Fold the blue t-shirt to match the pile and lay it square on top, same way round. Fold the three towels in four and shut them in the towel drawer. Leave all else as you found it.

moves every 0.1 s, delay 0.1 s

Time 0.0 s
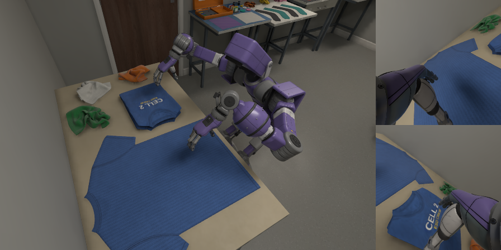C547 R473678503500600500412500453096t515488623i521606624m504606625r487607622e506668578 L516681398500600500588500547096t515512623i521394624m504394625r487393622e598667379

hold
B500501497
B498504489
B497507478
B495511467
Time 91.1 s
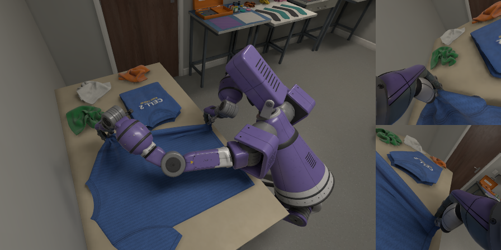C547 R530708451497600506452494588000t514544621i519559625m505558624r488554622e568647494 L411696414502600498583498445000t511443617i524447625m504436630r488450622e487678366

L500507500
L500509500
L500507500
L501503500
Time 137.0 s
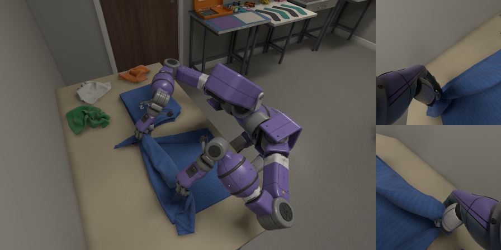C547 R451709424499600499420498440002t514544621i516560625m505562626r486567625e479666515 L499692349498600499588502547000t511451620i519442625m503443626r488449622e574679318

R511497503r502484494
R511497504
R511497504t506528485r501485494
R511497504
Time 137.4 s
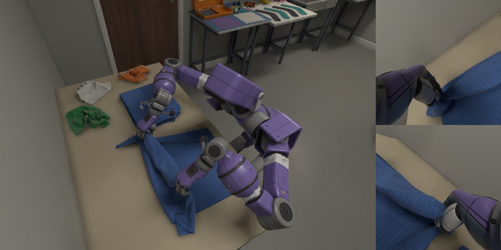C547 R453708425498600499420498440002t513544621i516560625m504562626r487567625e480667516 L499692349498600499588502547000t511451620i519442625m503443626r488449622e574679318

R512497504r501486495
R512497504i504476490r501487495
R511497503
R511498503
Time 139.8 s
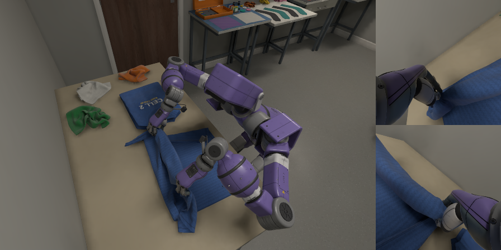C547 R467708432498600499420498440002t512546621i521559625m504566628r487572623e484668523 L499692349498600499588502547000t511451620i519442625m503443626r488449622e574679318

R511498504
R510498504r501492497
R508498503
Rr500493498
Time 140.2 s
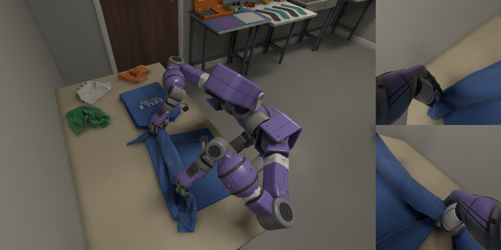C547 R469708433498600499420498440002t512546621i521559625m504567628r488573622e485668524 L499692349498600499588502547000t511451620i519442625m503443626r488449622e574679318

Rr500493498
Rr500493498
Rr500493498
Rr500494498
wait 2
Rr500494499 B499500500
B498500500
B497500500
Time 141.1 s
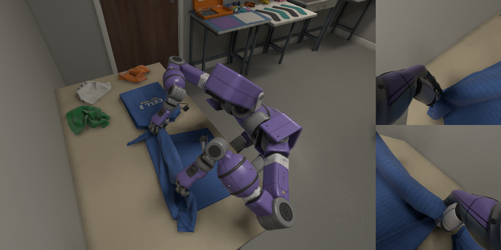C547 R469708433499600499420498440002t511546621i521559625m504567628r488575622e485668524 L499692349498600499588502547000t511451620i519442625m503443626r488449622e574679318

B496500500
B495500500
B494500500
B493500500
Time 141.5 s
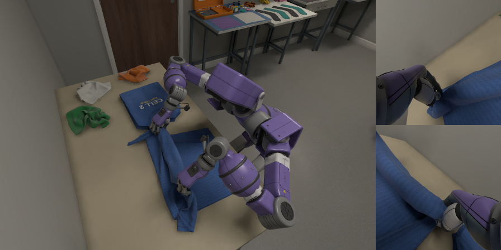C547 R470708434499600499420498440002t511547621i521559625m504568628r488576622e486668525 L501692350498600499588502547000t511451620i519442625m503443626r488449622e575679319

B492500500
Rr500494499 B491500500
B491500500
B490500500
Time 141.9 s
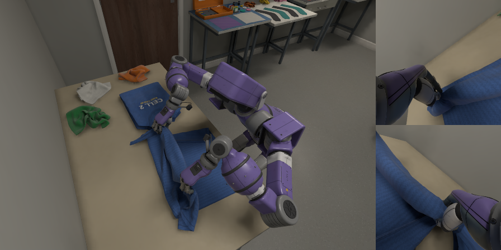C547 R473708435499600499420498440002t511547621i521559625m504568628r488576622e489668526 L504692351498600499588502547000t511451620i519442625m503443626r488449622e578679320

B489500500
B488500500
B487500500
B486500500
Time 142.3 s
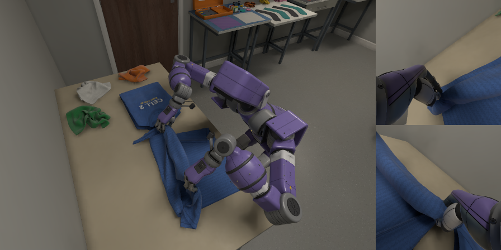C547 R477708437499600499420498440002t511547621i521559625m504568628r488576622e493668529 L508692353498600499588502547000t511451620i519442625m503443626r488449622e582679322

B486500500
B485500500
B485500500
B484500500
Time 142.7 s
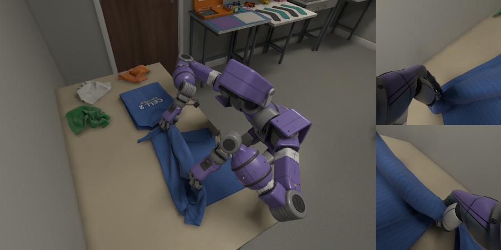C547 R482708440499600499420498440002t511547620i521559625m504568628r488576622e498668531 L513692356498600499588502547000t511451620i519442625m503443626r488449622e587679325

B484500500
B483500500
B483500500
B482500500
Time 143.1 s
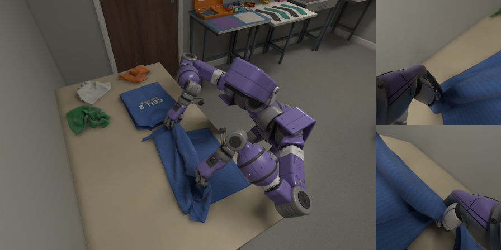C547 R488708443499600499420498440002t511547620i521559625m504568628r488576622e504668534 L518692359498600499588502547000t511451620i519442625m503443626r488449622e593679328

B482500500
B482500500
B482500500
B482500500
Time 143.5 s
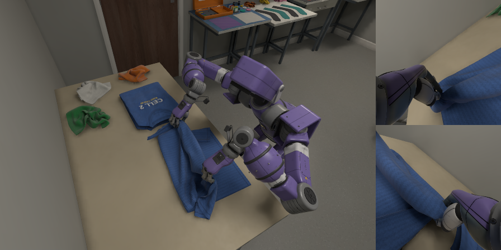C547 R494708447499600499420498440002t511547620i521559625m504568628r488576622e510668538 L525692363498600499588502547000t511451620i519442625m503443626r488449622e599679332

B482500500
B482500500
B482500500
B482500500
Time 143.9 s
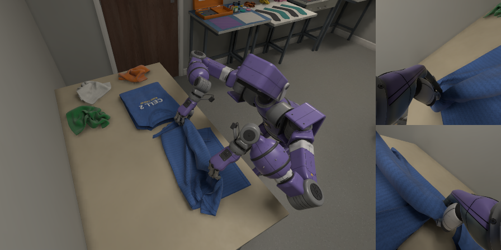C547 R501708450499600499420498440002t511547620i521559625m504568628r488577622e517668542 L532692366498600499588502547000t511451620i519442625m503443626r488449622e606679335

B482500500
B482500500
B482500500
B483500500
